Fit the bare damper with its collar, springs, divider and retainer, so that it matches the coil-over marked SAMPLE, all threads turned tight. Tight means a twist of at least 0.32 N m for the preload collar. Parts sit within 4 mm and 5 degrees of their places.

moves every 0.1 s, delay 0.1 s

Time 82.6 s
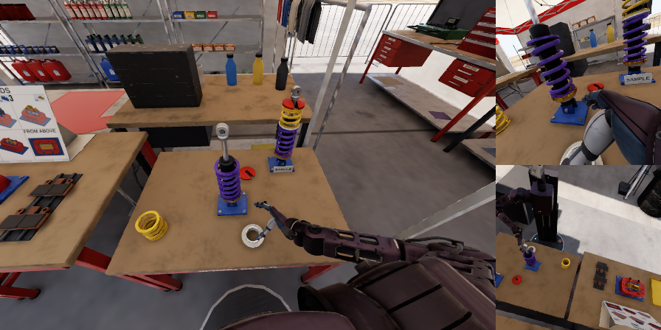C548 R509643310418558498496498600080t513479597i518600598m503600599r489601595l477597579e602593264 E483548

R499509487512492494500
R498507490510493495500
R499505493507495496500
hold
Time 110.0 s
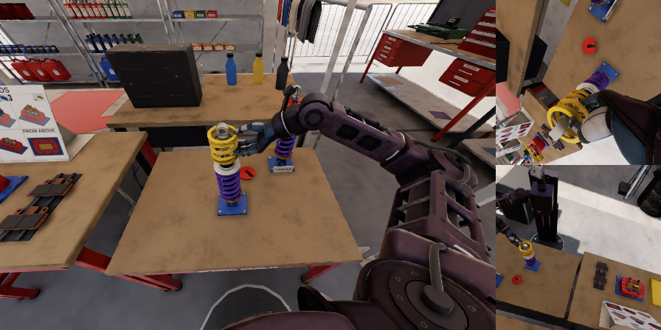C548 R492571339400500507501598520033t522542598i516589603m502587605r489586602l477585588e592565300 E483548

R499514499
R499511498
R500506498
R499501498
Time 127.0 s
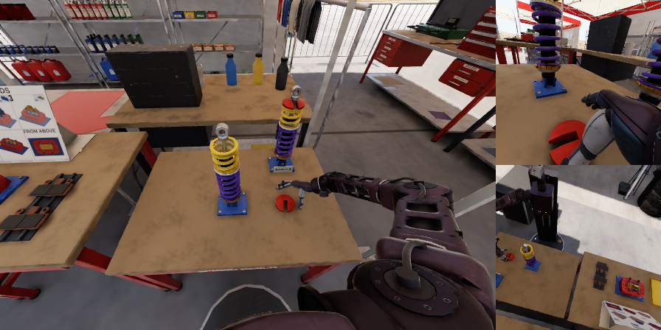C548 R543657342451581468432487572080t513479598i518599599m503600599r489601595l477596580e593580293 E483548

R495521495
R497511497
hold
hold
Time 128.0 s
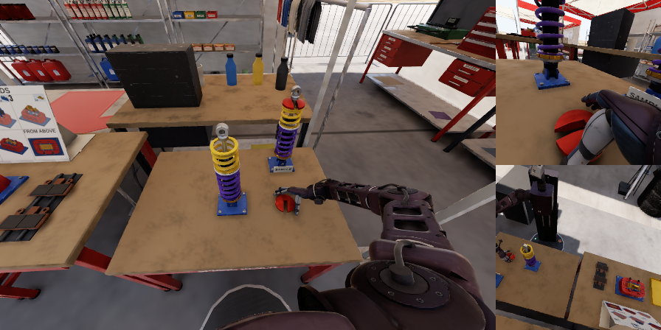C548 R542665340451581468432487572080t514481600i519601599m503599601r489597597l476592583e589587293 E483548

Rt498518504i501505497m500502501r498488503l497489506
Rt498525505i501505497r499488502l497489505
Rt499520502i501504496m500503500r499488502l499489504
Rt496525502i501504497m500504500r500488502l501490503
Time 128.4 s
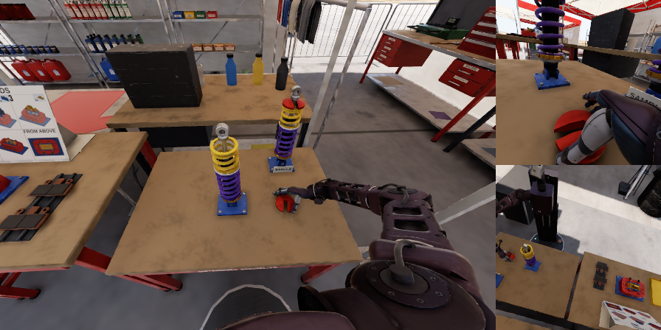C548 R542665340451581468432487572080t513496605i520606595m503599603r487588600l472579590e589587293 E483548

Rt493525501i500504497l502489503
Rt488524500i500504496
Rt487524500i500504497m500501500
hold
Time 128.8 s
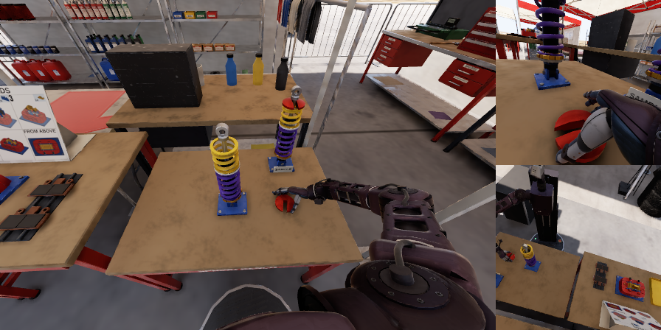C548 R542665340451581468432487572080t513497605i520609593m503603602r485588600l470577591e589587294 E483548

Ri500503497l504490502
hold
R499496500
R499487500
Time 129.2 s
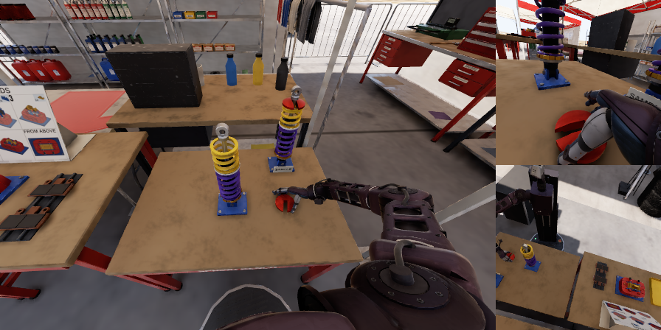C548 R542664340451581468432487572080t510496605i520610592m503604602r485588600l470577591e589587293 E483548

R495475502
R490463506500499500500
R483455510
R477453515500498500500
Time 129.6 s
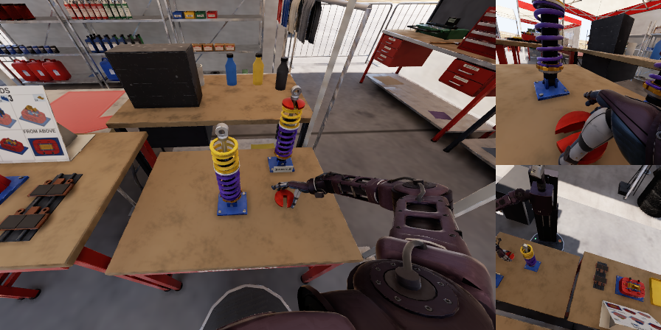C548 R539653342452581468431487571080t509496605i520610592m503604602r484588600l469577591e593580293 E483548

R473455518500498500500
R472455519500498501500
R472455518500498501500
R471455518
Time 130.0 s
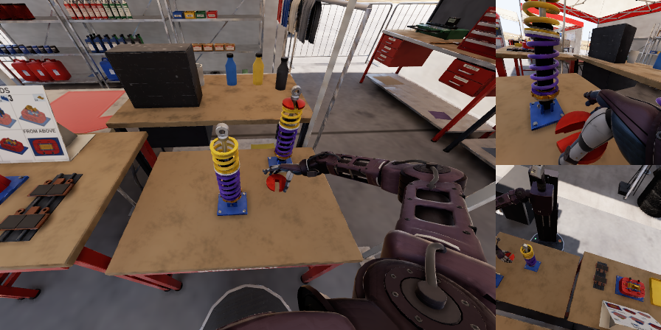C548 R528635349452581466429487570080t509496605i520610592m503604602r484588600l469577591e593571297 E483548

R471455518501498500500
R472455518501498500500
R472455518500498500500
R472455518500498501500
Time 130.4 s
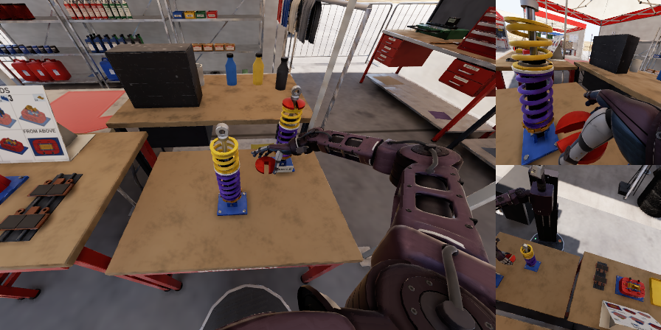C548 R517616357453581466428487568080t509496605i520610592m503604602r484588600l469577591e588564303 E483548

R471454518
R471454517501498500500
R471454516501498500500
R470455515501498500500
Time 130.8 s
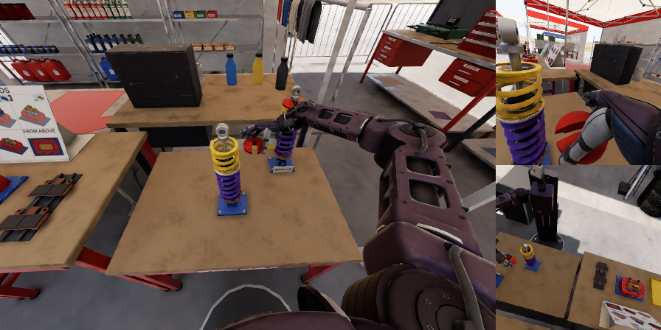C548 R505597365454581464426486565080t509496605i520610592m503604602r484588600l469577591e580557311 E483548

R468456512500498500500
R466455508500497500500
R465461497501496500500
R466469483501496501500
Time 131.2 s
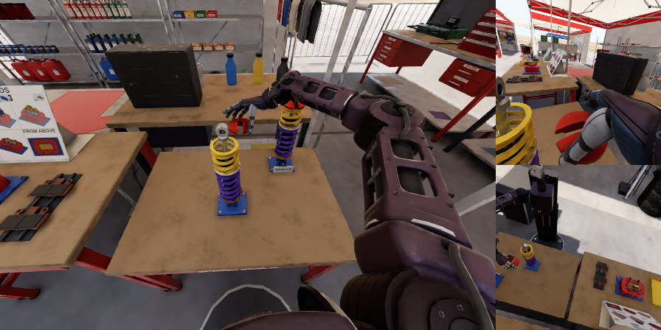C548 R491579369455581462423487563080t509496605i520610592m503604602r484588600l469577591e568549317 E483548

R474481474501497501500
R486491474501498500500
R495498481500499500500
R499500490
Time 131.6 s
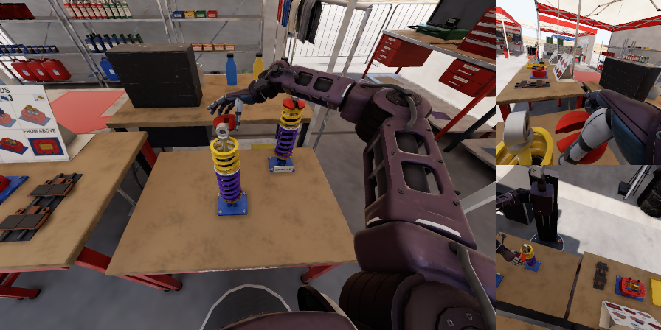C548 R483573360457581461421486559080t509496605i520610592m503604602r484588600l469577591e566543317 E483548

hold
hold
hold
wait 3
R499499499
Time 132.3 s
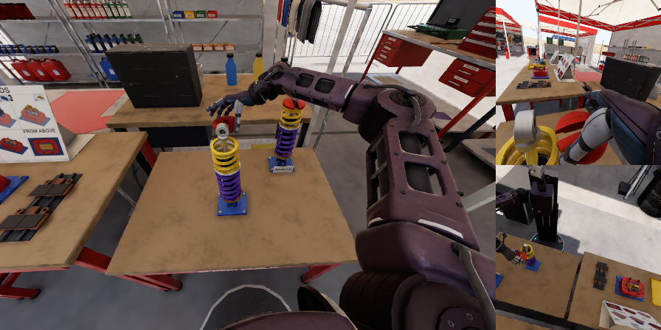C548 R483573359456581461421486559080t509496605i520611592m503604602r484588600l469577591e568543316 E483548

R499499498
R498501492499499501500
R497502485498499502500
R497502482499499502500e509496495
R499501482e510492494
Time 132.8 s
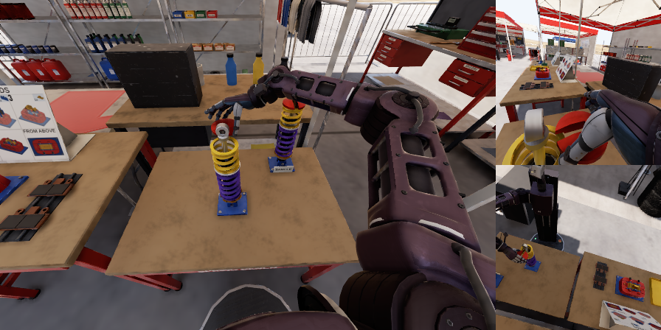C548 R482574355455579459420485559080t508496605i520611591m503604602r484588600l469577591e569544316 E483548

R499501482500500501500e509490494
R500501482e508489494
R500501482e507488494
R500500482e506487494
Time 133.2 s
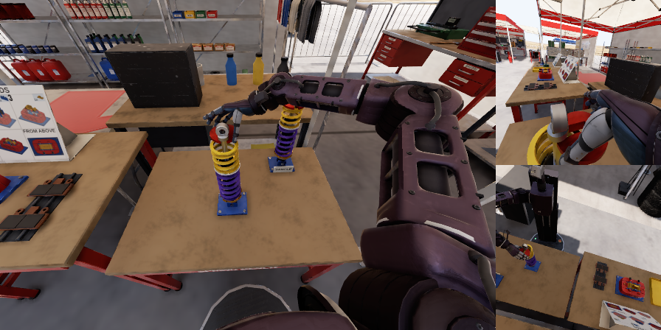C548 R482575348454579459420484558080t508496604i520611591m503604602r484587600l469577591e572539313 E483548

R500499482e506488494
R500499483e506490494
R500499484e504491495
R500500487e503493496
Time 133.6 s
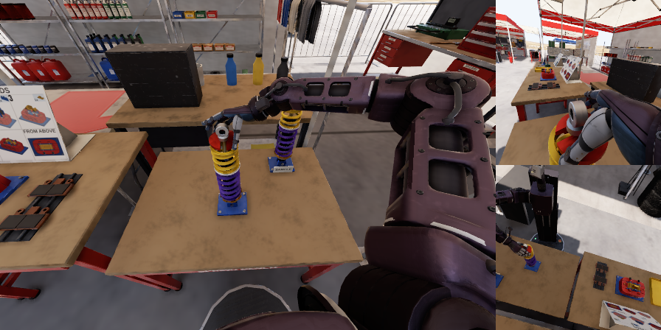C548 R482575342454579459420484559080t507495604i520611591m503604602r484587601l469577591e575535311 E483548

R499503492
R499505496
R499504499
R499501499
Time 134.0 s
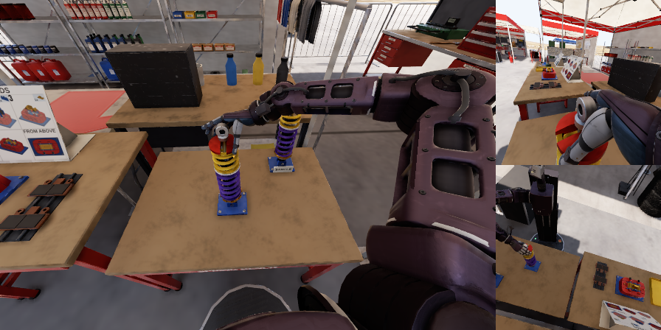C548 R482577339454579459420484559080t508495604i520611591m503604602r484587601l469577591e576533310 E483548

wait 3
R499501499500500500500t500512502r501494501l502495501
Rt499500500i500501500r500500501l499500500
Rt499498499i500502498m500502498r500502500l500502500
R499500499t498496498i500504497m500505497r500504500l500503500
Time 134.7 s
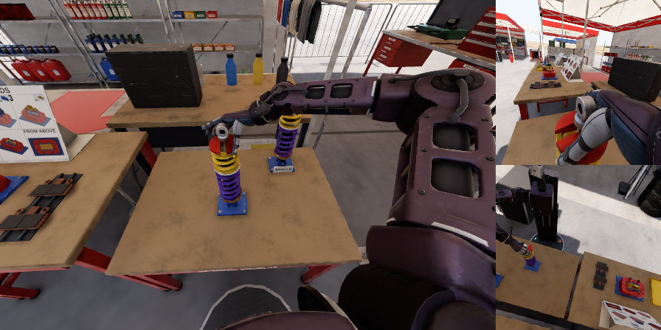C548 R483577339455579458420485558080t510495604i520612591m503604602r484588601l469577590e576533310 E483548

R503499503t499491496i499502498m500506494r501510496l501507497
R509496508t501487494i498494504m500500497r503513494l504517489
R517492514t503489495i498492506m500495499r504509495l504517489
R522488519t503493497i499494504m500494501
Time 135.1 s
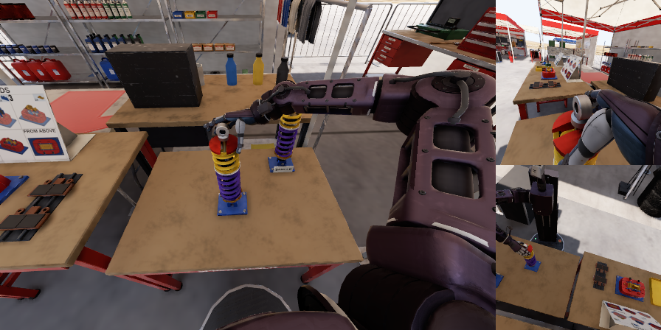C548 R484577341455579458420485558080t508486601i519611591m503608598r485597598l470584588e577534310 E483548

R525482523t503497499i499494503m500496501r502500500l504506495
R525476524i500497501m500497501l503503497
R523471521i500499499r501499501
R518470515i500501498
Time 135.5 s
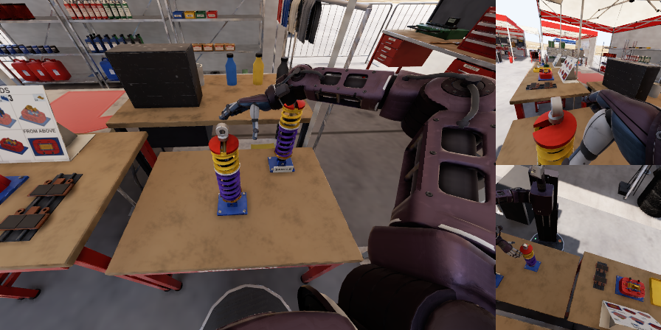C548 R494570351454579458420485558080t512479598i518599599m503602599r489601595l475597579e579534308 E483548

R512475509i500502498
R507482506i500502498
R502490503t500499499i500502497
Ri500503497
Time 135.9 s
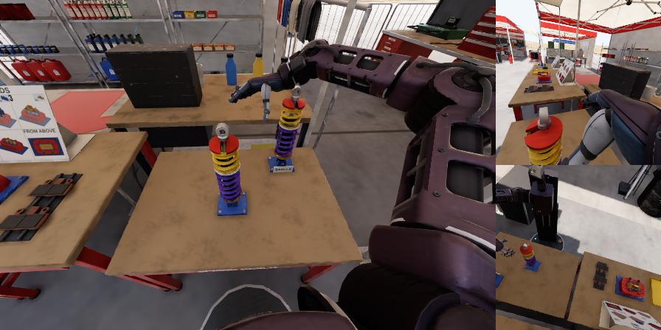C548 R501560356454579458420485558080t512479598i518598600m503601599r489600596l476596580e578532308 E483548

Ri500501498
hold
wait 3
R500500498
hold
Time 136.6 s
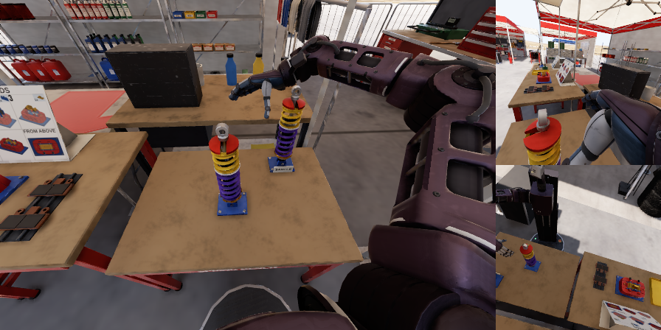C548 R501559356454579458420485558080t513479597i518600598m503601599r489600596l476596579e578531308 E483548

R499499498
hold
hold
hold
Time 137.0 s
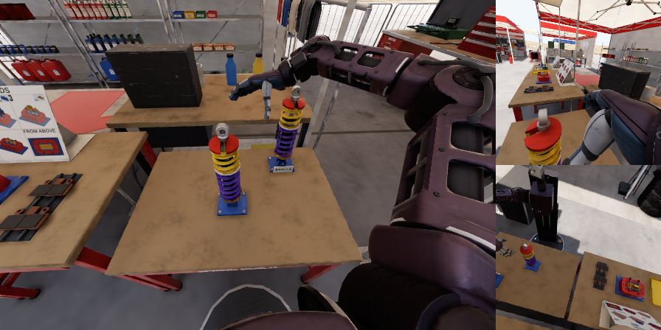C548 R501559356454579458420485558080t513479597i518600598m503601599r489600596l476597579e578531308 E483548

hold
hold
hold
hold
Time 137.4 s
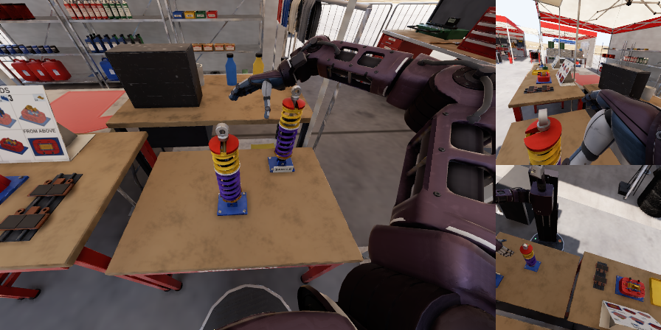C548 R501559356454579458420485558080t513479597i518600598m503601599r489600596l476597579e578531308 E483548

hold
hold
hold
hold
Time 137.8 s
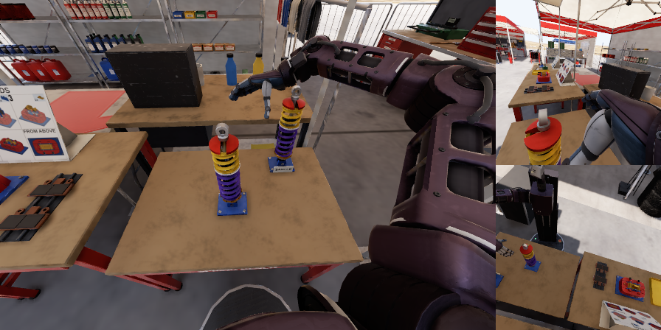C548 R501559356454579458420485558080t513479597i518600598m503601599r489600596l476597579e578531308 E483548

done
